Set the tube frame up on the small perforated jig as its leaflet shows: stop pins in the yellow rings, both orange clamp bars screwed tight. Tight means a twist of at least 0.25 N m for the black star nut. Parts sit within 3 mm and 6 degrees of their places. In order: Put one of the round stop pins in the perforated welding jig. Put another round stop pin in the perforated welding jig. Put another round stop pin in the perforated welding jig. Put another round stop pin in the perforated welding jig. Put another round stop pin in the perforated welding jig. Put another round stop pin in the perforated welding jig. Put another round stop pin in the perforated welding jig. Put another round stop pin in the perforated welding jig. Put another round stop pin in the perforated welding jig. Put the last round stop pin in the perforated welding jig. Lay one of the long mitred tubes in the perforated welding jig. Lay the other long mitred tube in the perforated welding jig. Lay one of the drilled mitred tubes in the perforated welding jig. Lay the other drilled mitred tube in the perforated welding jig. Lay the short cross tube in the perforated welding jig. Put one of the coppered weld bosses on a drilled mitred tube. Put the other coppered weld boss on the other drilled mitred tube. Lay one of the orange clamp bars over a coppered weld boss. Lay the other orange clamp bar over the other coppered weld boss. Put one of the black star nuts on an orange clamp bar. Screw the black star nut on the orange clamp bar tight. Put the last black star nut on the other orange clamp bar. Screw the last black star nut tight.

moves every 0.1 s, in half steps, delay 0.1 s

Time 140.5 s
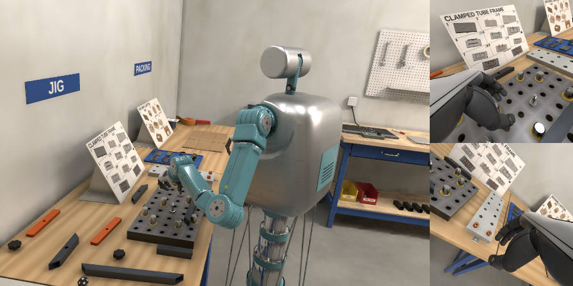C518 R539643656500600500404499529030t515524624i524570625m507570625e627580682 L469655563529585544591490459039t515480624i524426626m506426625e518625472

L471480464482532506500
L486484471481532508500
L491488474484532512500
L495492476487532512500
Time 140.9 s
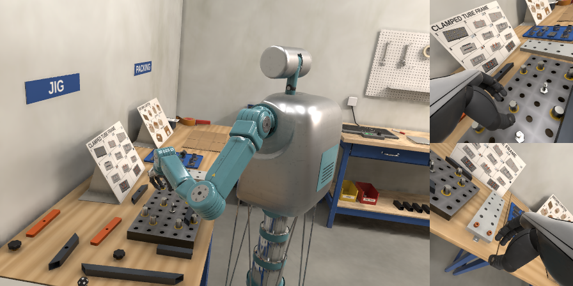C518 R539643657500600500404500528030t515524624i524570625m507570625e627580682 L462651554534591525579487441039t515480624i524426626m506426625e504614467

L495496479491534511500
L493500480495536511500
L492502479498536511500
L490504480501536509500
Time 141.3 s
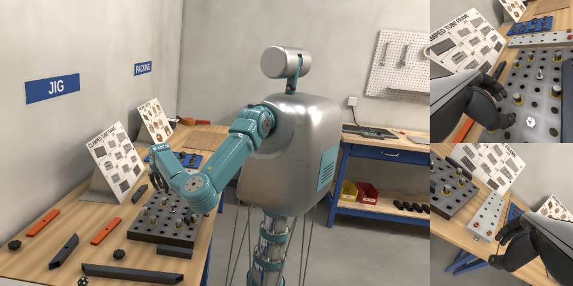C518 R539643657500600500404500529030t515524624i524570625m507570625e627580682 L461650549529595510563489423039t515480624i524426626m506426625e500608464

L492506481503536508500
L489510481505536506500
L489510481506536505500
L490510480506536505500
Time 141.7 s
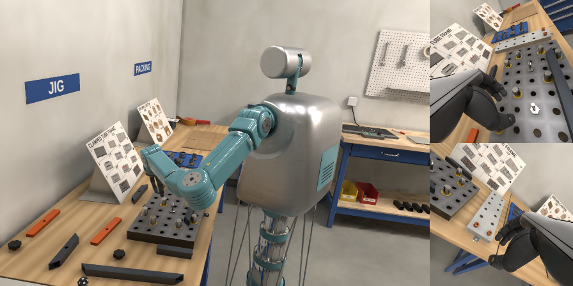C518 R539643657500600500404500529030t515524624i524570625m507570625e627580682 L459651544525597504541493409039t515480624i524426626m506426625e498605463

L494510475506536505500
L504508468504532505500
L511508465502528503500
L520512466501522502500
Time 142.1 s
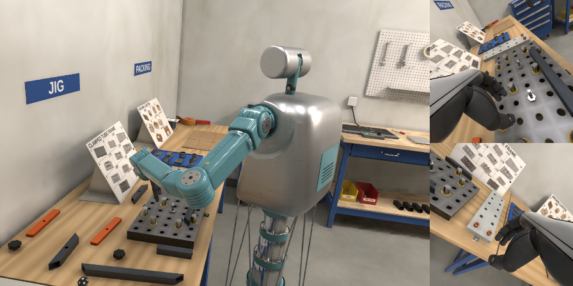C518 R539643657500600500404500529030t515524624i524570625m507570625e627580682 L458653539523597503517499401039t515480624i524426626m506426625e497604462

L520514473500514500500
L514508485500508500500
hold
hold
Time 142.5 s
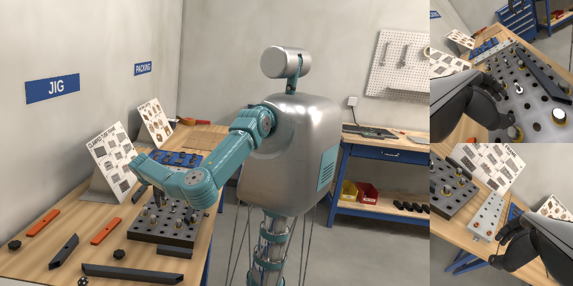C518 R539643657500600500404500529030t515524624i524570625m507570625e627580682 L461655533522598501506500400039t515480624i524426626m506426625e500602460

hold
B502501505
B507502516
B513504530
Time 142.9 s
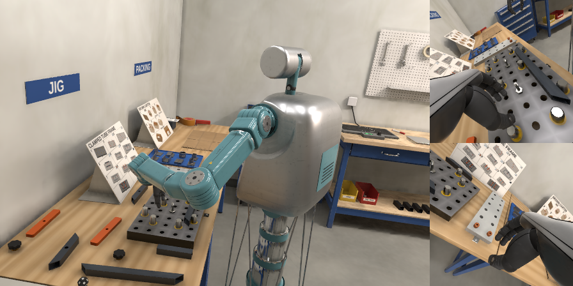C518 R537643656500600500404500527030t515524624i524570625m507570625e626580682 L461655532522598501506500400039t515480624i524426626m506426625e500602459

B518506544
L498502501 B522507555
B526508564
B528509569
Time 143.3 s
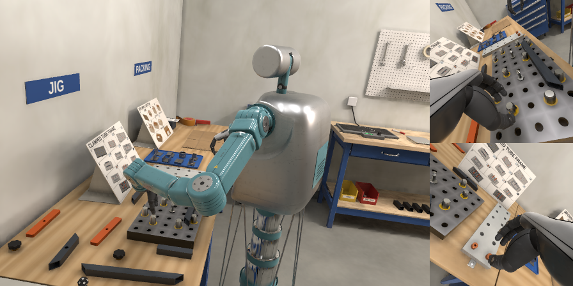C518 R515643651500600500401500513030t515524624i524570625m507570625e603580689 L457655518522598504520500402039t515480624i524426626m506426625e505602452

B529510572
B529510571
B527510567
B524509561
